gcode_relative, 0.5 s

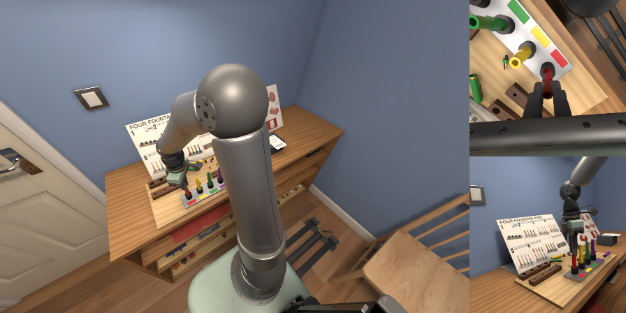R 436 85 124, 0 0 -100, -80 60 0, 13. Base. Camera 1 107 689, 59 -37 -71, -53 -85 0

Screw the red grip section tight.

G91 G1 X0.0 Y0.0 Z0.0 A0.0 B0.0 C0.9 S27.9
